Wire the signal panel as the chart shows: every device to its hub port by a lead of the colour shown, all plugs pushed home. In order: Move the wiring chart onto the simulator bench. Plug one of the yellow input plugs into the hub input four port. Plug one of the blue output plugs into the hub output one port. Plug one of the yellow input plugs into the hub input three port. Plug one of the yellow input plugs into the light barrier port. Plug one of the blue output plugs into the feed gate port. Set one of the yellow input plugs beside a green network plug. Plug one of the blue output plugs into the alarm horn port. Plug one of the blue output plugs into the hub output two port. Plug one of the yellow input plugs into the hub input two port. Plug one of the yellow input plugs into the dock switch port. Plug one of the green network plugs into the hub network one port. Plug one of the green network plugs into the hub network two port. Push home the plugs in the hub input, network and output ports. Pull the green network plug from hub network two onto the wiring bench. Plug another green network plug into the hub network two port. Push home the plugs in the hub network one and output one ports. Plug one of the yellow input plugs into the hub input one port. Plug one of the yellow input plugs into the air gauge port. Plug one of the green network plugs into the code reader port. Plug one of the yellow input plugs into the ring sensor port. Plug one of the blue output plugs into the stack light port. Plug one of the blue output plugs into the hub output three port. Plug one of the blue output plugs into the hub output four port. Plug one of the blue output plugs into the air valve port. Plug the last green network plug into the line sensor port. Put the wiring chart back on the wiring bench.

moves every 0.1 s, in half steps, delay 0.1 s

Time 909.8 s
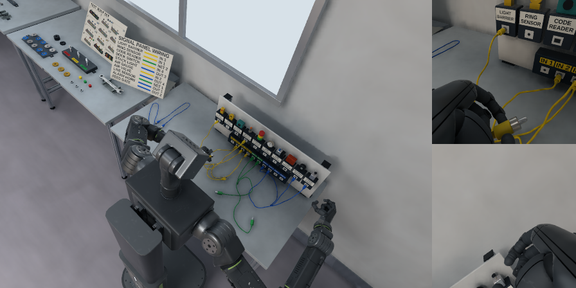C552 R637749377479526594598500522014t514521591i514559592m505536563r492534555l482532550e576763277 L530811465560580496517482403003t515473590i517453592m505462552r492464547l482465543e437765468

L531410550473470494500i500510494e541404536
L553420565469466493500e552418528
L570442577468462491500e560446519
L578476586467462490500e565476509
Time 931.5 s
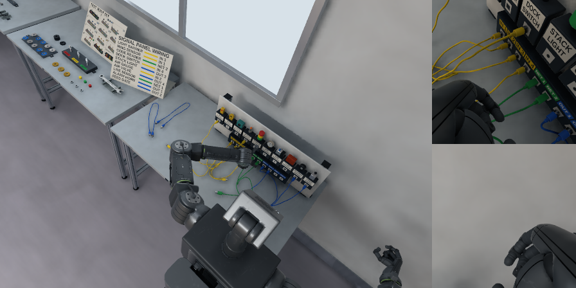C552 R687749332479526594598500522014t514521591i514559592m505536563r492534555l482532550e626763232 L582805450571570496549446432014t514479590i514442592m505463563r492466555l482467550e490754428

L374556503535536517500
L375558505536536516500e401478471
L377564504536534513500e410478468
L382574501538534512500
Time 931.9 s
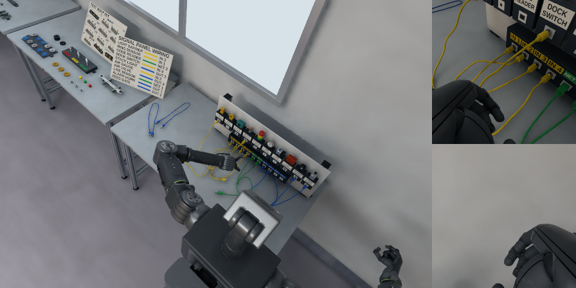C552 R687749332479526594598500522014t514521591i514559592m505536563r492534555l482532550e626763232 L563814451564577497539465415014t514479590i514442592m505463563r492466555l482467550e474752424

L390584497538534512500
L408596497538534509500
L428604495538534509500
L454600493534530505500
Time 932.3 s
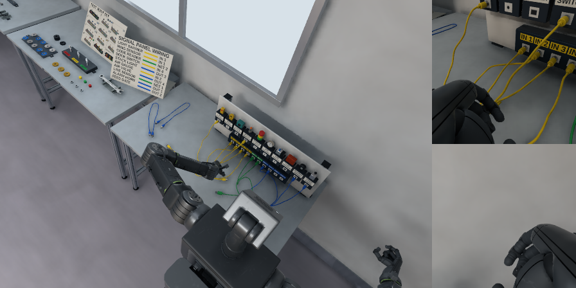C552 R687749332479526594598500522014t514521591i514559592m505536563r492534555l482532550e626763232 L547827452560580502525485404014t514479590i514442592m505463563r492466555l482467550e463751419

L475586493527526503500
L489558494517516501500
L496532496
hold
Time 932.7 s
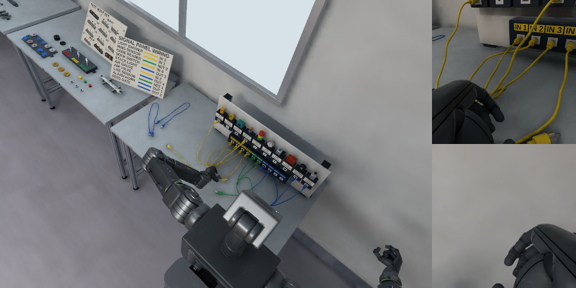C552 R687749332479526594598500522014t514521591i514559592m505536563r492534555l482532550e627763232 L543839451559581506512498401014t514479590i514442592m505463563r492466555l482467550e463756417

hold
hold
hold
L523502496506510500500
L547506493508518500500
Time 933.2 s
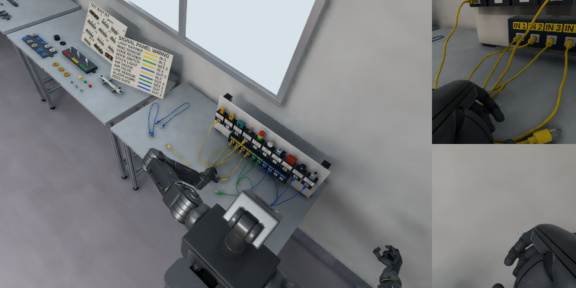C552 R687749332479526594598500522014t514521591i514559592m505536563r492534555l482532550e627763232 L543840451559581506511499401014t514479590i514442592m505463563r492466555l482467550e463758417

L561512490510522502500
L559520490508520500500e541528509
L543526494506514500500
L527532494
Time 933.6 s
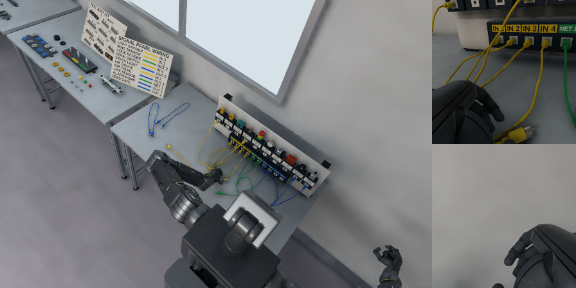C552 R687749332479526594598500522014t514521591i514559592m505536563r492534555l482532550e627763232 L552842450559581504501504400014t514479590i514442592m505463563r492466555l482467550e467761417

L514530498
L506524497
L503516500
hold
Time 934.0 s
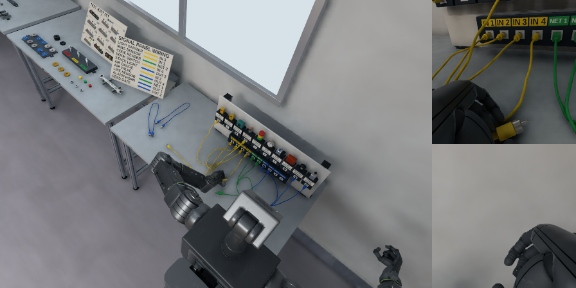C552 R687749332479526594598500522014t514521591i514559592m505536563r492534555l482532550e626763232 L554847449559581503499505400014t514479590i515442592m505463563r492466555l482467550e471765418

hold
hold
Li499499500
hold
hold
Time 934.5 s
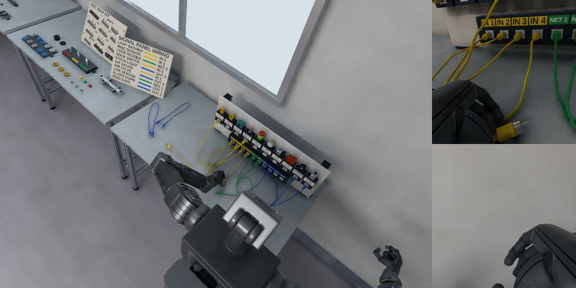C552 R687749332479526594598500522014t514521591i514559592m505536563r492534555l482532550e627763232 L554847449558581504499505400014t514479590i515442591m505463563r492466555l482468550e472765418

L500506500t500501501i499499501
L500506503t500498501i500502501
Lt500495501i500504501
Lt500495500i500505500
L500506503i500505500
Li500499500
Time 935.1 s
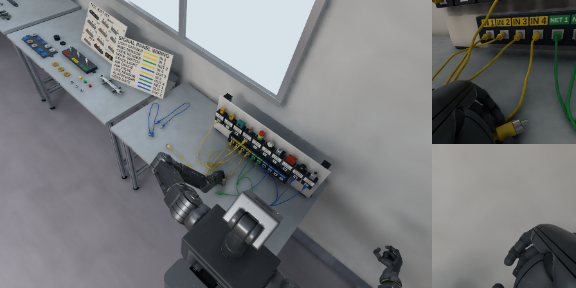C552 R687749332479526594598500522014t514521591i514559592m505536563r492534555l482532550e627763232 L554847450558581504499505400009t515475591i515445591m505463563r492466555l482468549e472765418

Lt500499500
Lt500498500
Lt500498500
Lt500497500
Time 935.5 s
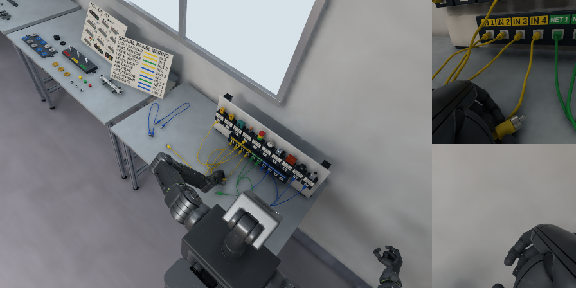C552 R687749332479526594598500522014t514521591i514559592m505536563r492534555l482532550e627763232 L554847450558581504499505400007t515473591i515445591m505464562r492466555l482468549e472765418

Lt500501499i500500501
Lt500498498i500503499m500500499r500500499l500499500
Lt500494497i501507498m500500497r500500497l500499498
Lt500492496i501509496
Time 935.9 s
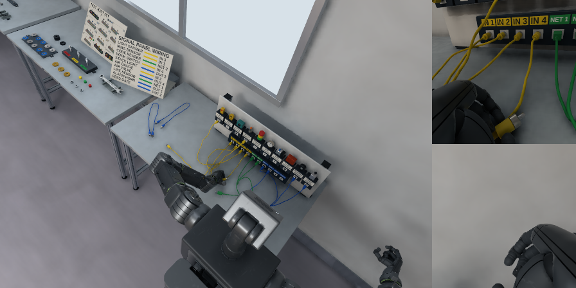C552 R687749332479526594598500522014t514521591i514559592m505536563r492534555l482532550e627763232 L554847450558581504499505400006t515473590i515446591m505463562r492466555l482467549e472765418

Lt500492497i501508497m500500497l500500498
Lt501493497m500500497r500500498l500500498
Lt501493497i501507497r500500498
Lt501492496i501508497m500500497r500500498l501499498
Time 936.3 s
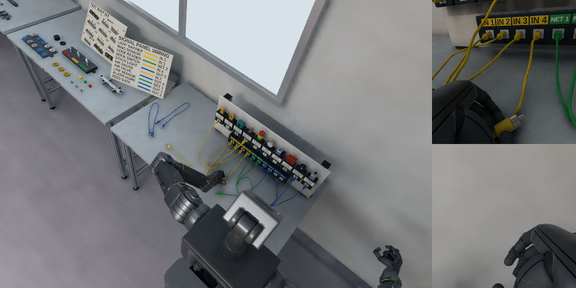C552 R687749332479526594598500522014t514521591i514559592m505536563r492534555l482532550e627763232 L554847450558581503499505400002t515470589i515449590m505463558r492466552l482467547e472765418

Lr500500498
Lm500500497r500500498l500499498
hold
hold
L502486496m500499499r500499499l500499499
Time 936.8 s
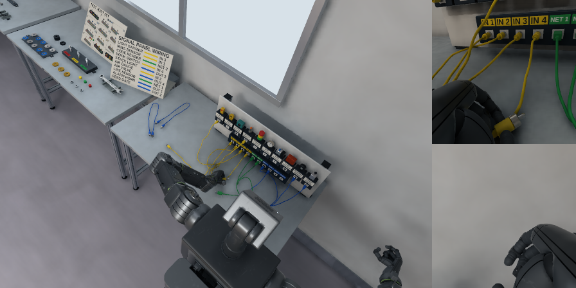C552 R687749332479526594598500522014t514521591i514559592m505536563r492534555l482532550e627763232 L554847450558581503498505400001t515470589i515449590m505463554r492467549l482466544e472765418

L503468494
L508444490
L511430488
L508442488i502509496m500500499r500499499
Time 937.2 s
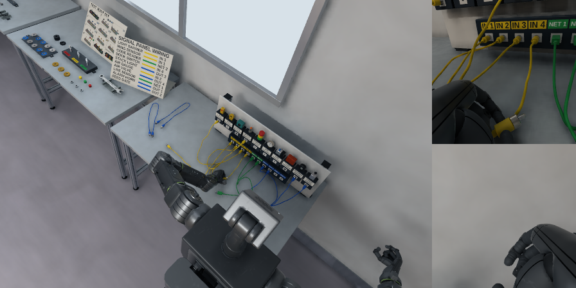C552 R687749332479526594598500522014t514521591i514559592m505536563r492534555l482532550e627763232 L555844450559581503499505400002t515470589i515449591m505462553r492466548l482465543e471763418

L506464492
hold
hold
L499498499
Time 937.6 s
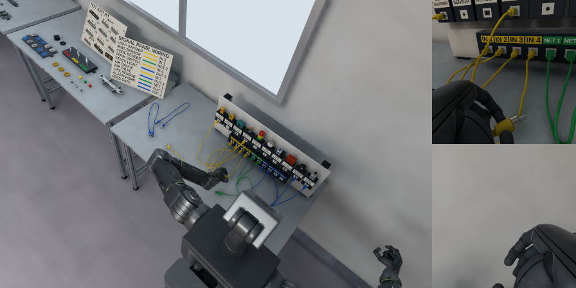C552 R687749332479526594598500522014t514521591i514559592m505536563r492534555l482532550e626763232 L556837448559581503499505400002t515470589i516449591m506462552r492465547l482465543e469760419

hold
L500492497
L517460498492492500500
L537422496482484500500e515468519
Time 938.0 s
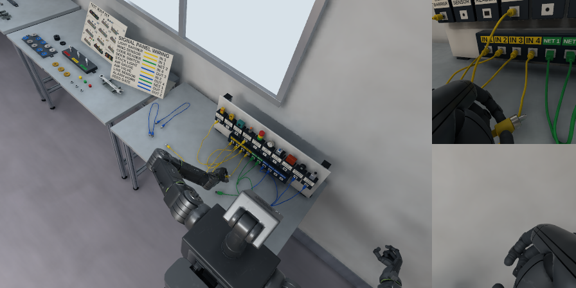C552 R687749332479526594598500522014t514521591i514559592m505536563r492534555l482532550e626763232 L556836448559581503499505400002t515470589i516449591m506462552r492465547l482465543e469760419

L553390493474476502500e521458527
L556378484470472500500e528456528
L541384468467470500500
L518398451465470500500
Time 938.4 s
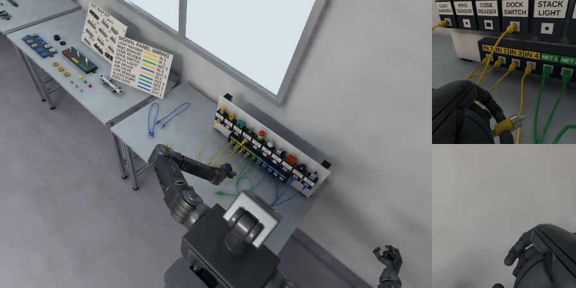C552 R687749332479526594598500522014t514521591i514559592m505536563r492534555l482532550e626763232 L563823448559581501509494401002t515470589i516449591m506462552r492465547l482465543e471755422

L481426428465468497500
L451452407463468495500
L438472392465468494500
L445482391466468493500
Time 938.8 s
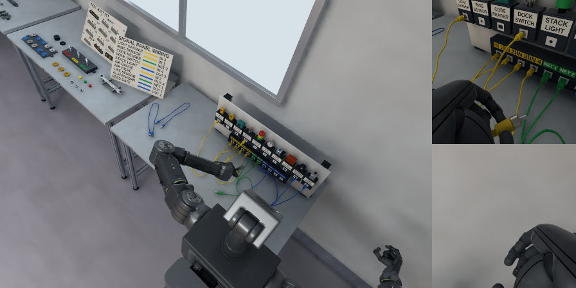C552 R687749332479526594598500522014t514521591i514559592m505536563r492534555l482532550e626763232 L563810439560580496525477406002t515470589i516449591m506462552r492465547l482465543e470750423

L490484417468468491500
L541484455467468490500
L576488510468468488500e572520526
L593492556468468488500
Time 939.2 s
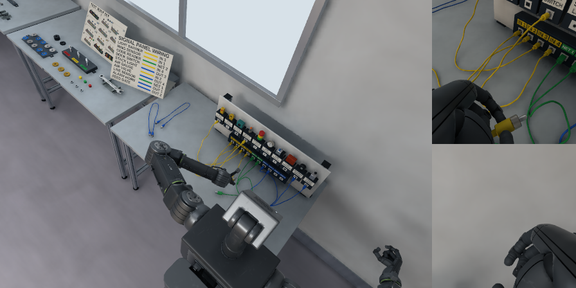C552 R687749332479526594598500522014t514521591i514559592m505536563r492534555l482532550e627763232 L559807425564576493539460417002t515470589i516449591m506462552r492465547l482465543e468750422

L596494586470468487500
L595494600471468486500
L594496604474468483500
L594498607475468482500e587514513
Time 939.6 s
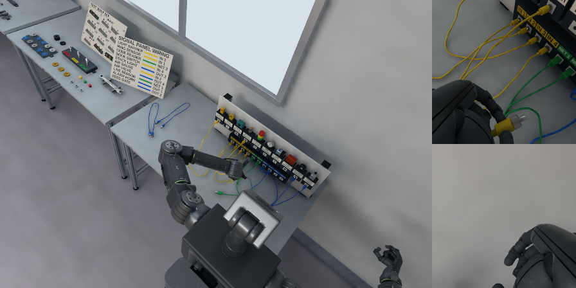C552 R687749332479526594598500522014t514521591i514559592m505536563r492534555l482532550e627763232 L574806435570571492549445432002t515470589i516449591m506462552r492465547l482465543e481753426

L591502604475470482500e590512510
L587506599478472482500t502492497r499499499
L574510585485480486500
L559514568
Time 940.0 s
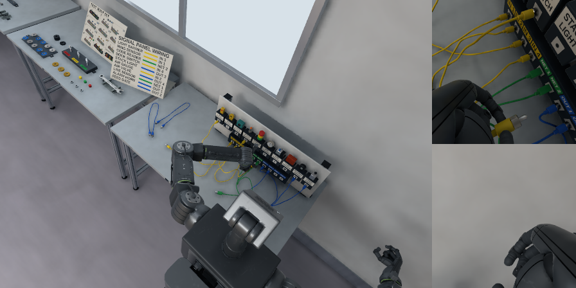C552 R687749332479526594598500522014t514521591i514559592m505536563r492534555l482532550e626763232 L589807451577564494553432449002t515470589i516449591m506462552r492465547l482465543e494755427

L547518558
L539522549501496499500
L532522541
L524518532
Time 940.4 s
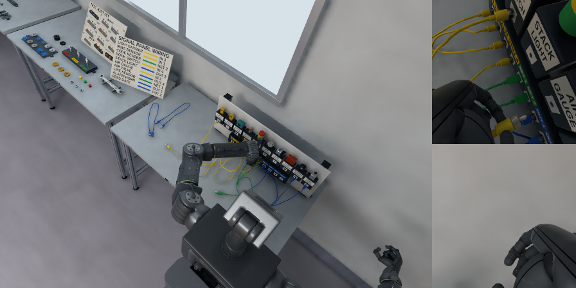C552 R687749332479526594598500522014t514521591i514559592m505536563r492534555l482532550e626763232 L598809461579561496553428454002t515470589i516449591m506462552r491464547l482465543e505757427

L513512521
L505506512
hold
hold
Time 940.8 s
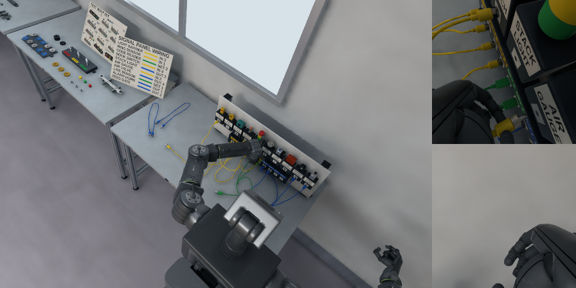C552 R687749332479526594598500522014t514521591i514559592m505536563r492534555l482532550e626763232 L601811465579561497553429454002t515470589i516449591m506462552r491464547l482465543e510758426

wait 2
L503500503
L507500505
L511498509
L509498510
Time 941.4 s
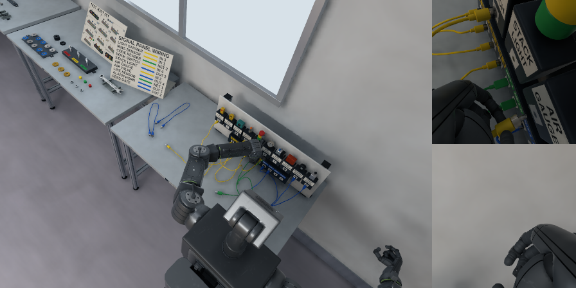C552 R687749332479526594598500522014t514521591i514559592m505536563r492534555l482532550e626763232 L602812465579561497553429454002t515470589i516449591m506462552r491464547l482465543e511759426

L509498510
L507498507
L504498507
hold
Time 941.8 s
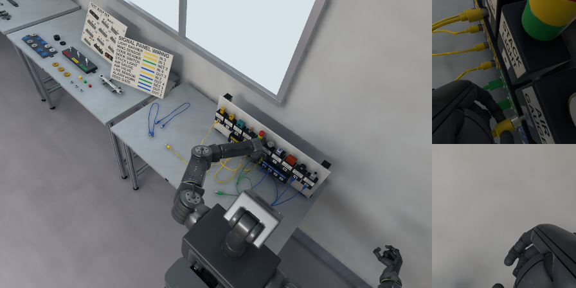C552 R687749332479526594598500522014t514521591i514559592m505536563r492534555l482532550e626763232 L604812467579561497553429454002t515470589i516449591m506462552r491464547l482465543e514758426

Lt503491496
hold
hold
L497496503499504501500t503488494i501511494
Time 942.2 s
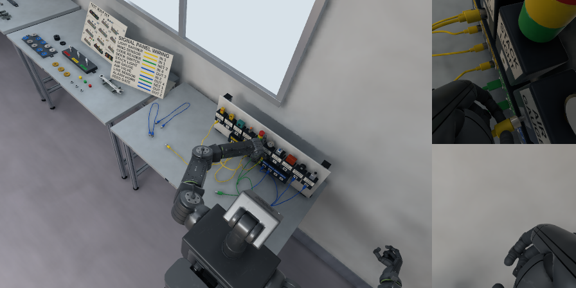C552 R687749332479526594598500522014t514521591i514559592m505536563r492534555l482532550e626763232 L604811467579561497553429454002t515470589i516449591m506462552r491464547l482465543e514758425

L496492504497506503500t503487493i501512493
L497492506t503486493i502512494
L498494507t502487493i503513493
L504496507
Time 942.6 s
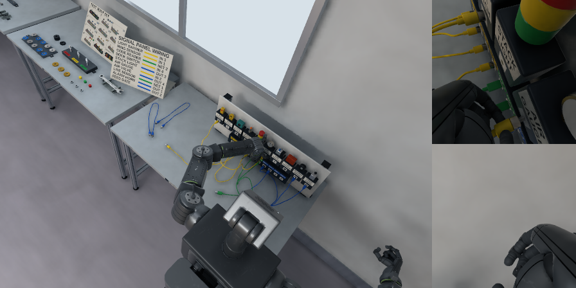C552 R687749332479526594598500522014t514521591i514559592m505536563r492534555l482532550e626763232 L604811468578562495553429454001t515469589i515449591m506462552r491464547l482465543e515758426

L505496509
L508496509
L509496510500500500500
L511498512
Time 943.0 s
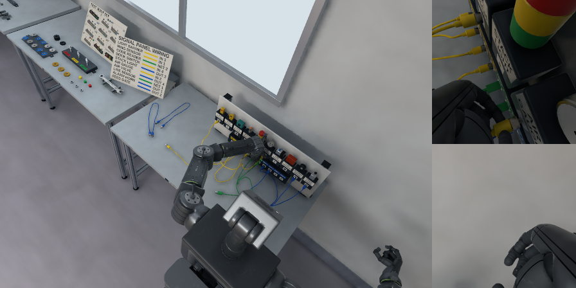C552 R687749332479526594598500522014t514521591i514559592m505536563r492534555l482532550e626763232 L604811468578562494553429454001t514469589i515449591m506462552r491464547l482465543e516758425

L511498512
L509498510
hold
hold
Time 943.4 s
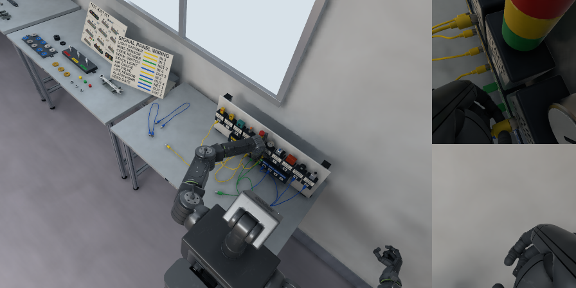C552 R687749332479526594598500522014t514521591i514559592m505536563r492534555l482532550e627763232 L605811469578562494553429454001t513469588i515449591m506462552r491464547l482465543e518757425

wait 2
L504498504t503489495i502512494m500500501r500500501
L503498503t503497499i501505498m500501504r500501503l500500502
L500498503500500500500t502507502i500496500m500501508r500502506l501503504
L499498501t502511503i499494500m500500507r500502507l501502506
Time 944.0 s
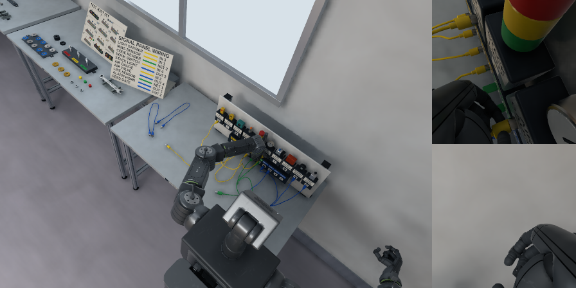C552 R687749332479526594598500522014t514521591i514559592m505536563r492534555l482532550e627763232 L605811470578562494553429454001t512469588i515448591m505463554r491464548l482465543e518757425

L494498497t501511503i499493501m500500505
Lt500506501i499496501m500500503l500500503
Lt500501499m500500503r500500501
Lm499500504
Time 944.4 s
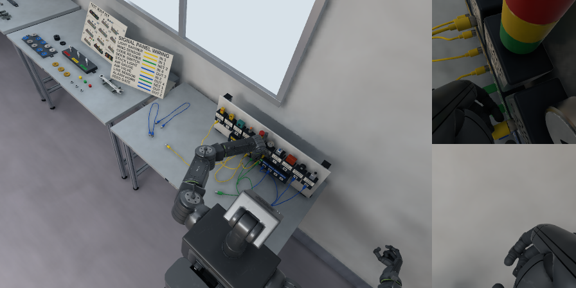C552 R687749332479526594598500522014t514521591i514559592m505536563r492534555l482532550e626763232 L605810470578563494554429454015t514480592i514442592m506464560r491466555l482467549e518757425

L496500498
L493498498m500499503
L482488500
L467474500
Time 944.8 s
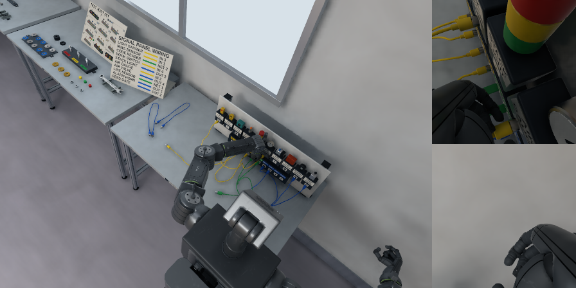C552 R687749332479526594598500522014t514521591i514559592m505536563r492534555l482532550e626763232 L605810470578563494554429454014t514479590i514441592m505464563r491466555l482467550e517757425

L444464483e431482516
L428462462m500500499e410482517
L428468450e406484512
L436476450m500500498
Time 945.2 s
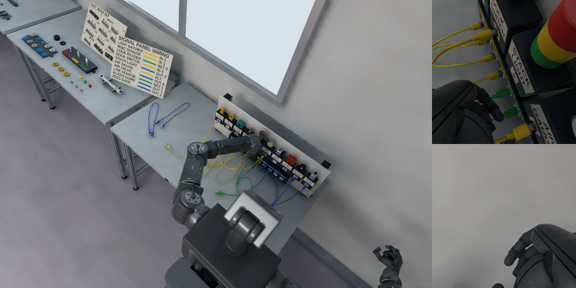C552 R687749332479526594598500522014t514521591i514559592m505536563r492534555l482532550e626763232 L597806467578562495554429454015t514479590i514441592m505463564r491466555l482467550e509756427

L458486462
hold
hold
hold
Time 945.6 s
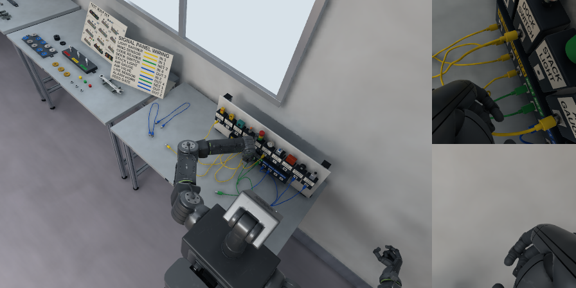C552 R687749332479526594598500522014t514521591i514559592m505536563r492534555l482532550e626763232 L591803462578562495554429454015t514479590i514441592m505463562r491466555l482467550e499754428

hold
hold
L463494468510510499500
L432488437523518498500
L401484409531526496500
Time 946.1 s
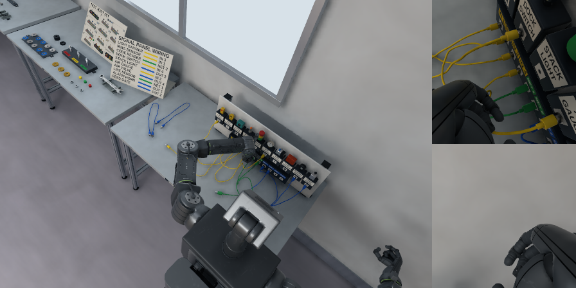C552 R687749332479526594598500522014t514521591i514559592m505536563r492534555l482532550e626763232 L590803461578562494553429453015t514479590i514441592m505463562r491466555l482467550e497754428

L389482395536530495500
L385482391537530493500e362466466
L387484389537530493500e366458459
L387480392537530491500e369446451
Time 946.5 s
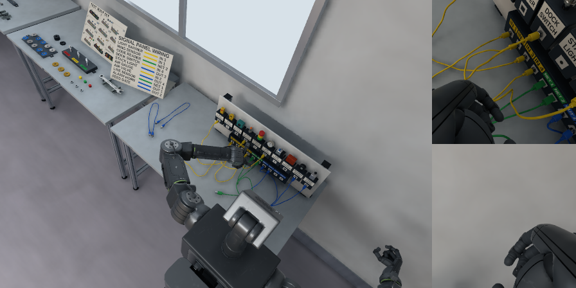C552 R687749332479526594598500522014t514521591i514559592m505536563r492534555l482532550e626763232 L575801447578562495544439435015t514479590i514441592m505463562r491466555l482467550e477752425

L386474398536530489500
L388454423537532488500
L392430455538530485500
L404408495536530483500
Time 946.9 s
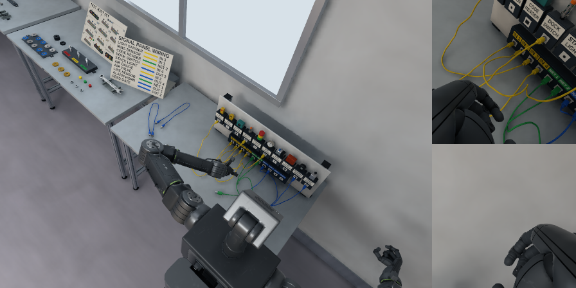C552 R687749332479526594598500522014t514521591i514559592m505536563r492534555l482532550e626763232 L558797433581559496531452418015t514479590i514441592m505463562r491466555l482467550e458743417

L412392525535528482500
L420384548534526480500
L422380557532522479500
L423378561532520479500
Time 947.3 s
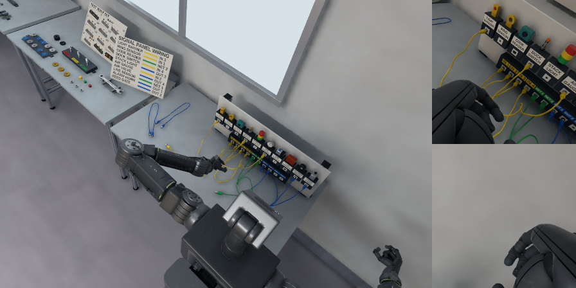C552 R687749332479526594598500522014t514521591i514559592m505536563r492534555l482532550e627763232 L544783434585553494514466407015t514479590i514441592m505463562r491466555l482467550e442727404

L425378563531520478500
L438382575531520475500
L459390588528520472500
L493408606527518470500
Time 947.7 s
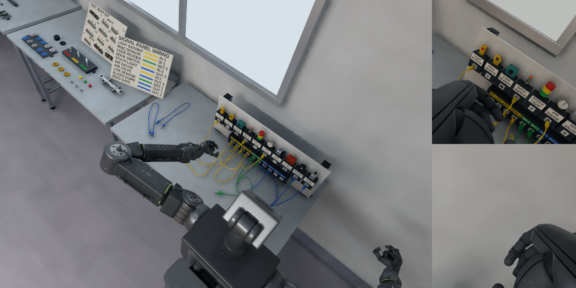C552 R687749332479526594598500522014t514521591i514559592m505536563r492534555l482532550e627763232 L534764444589544492501481402015t514479590i514441592m505463562r491466555l482467550e434715390

L524430619524516470500
L540452610521514473500
L542470591515510478500
L531482558
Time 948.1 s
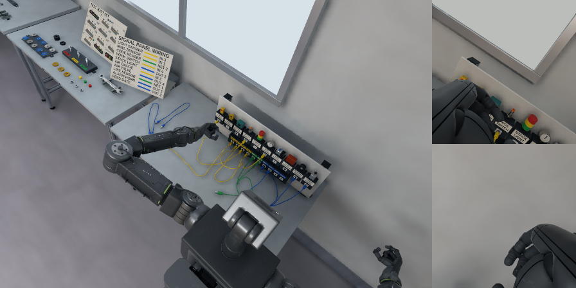C552 R687749332479526594598500522014t514521591i514559592m505536563r492534555l482532550e627763232 L535752460594532488489495401015t514479590i514441592m505463562r491466555l482467550e437718395

L518490532
hold
L503496503
hold
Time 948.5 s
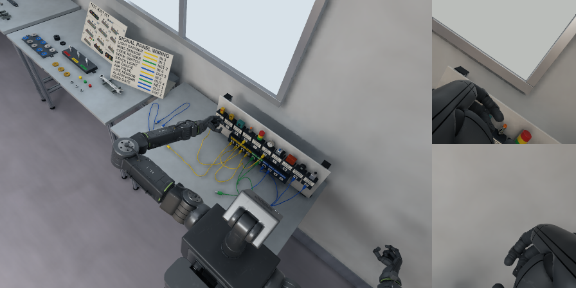C552 R687749332479526594598500522014t514521591i514559592m505536563r492534555l482532550e627763232 L539750467595527487487499401015t514479590i514441592m505463562r491466555l482467550e440722401

L500500500501500499500
hold
hold
hold
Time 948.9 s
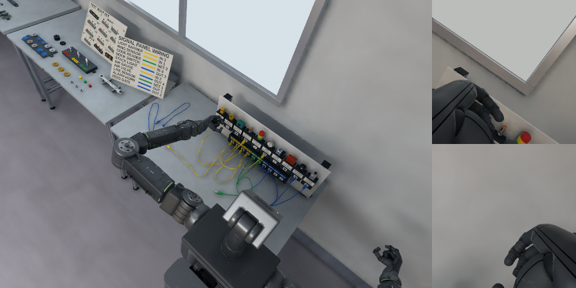C552 R687749332479526594598500522014t514521591i514559592m505536563r492534555l482532550e627763232 L539750468596526487487500401015t514479590i514441592m505463562r491466555l482467550e440723401

hold
hold
B500505500
B500514500
B500524500
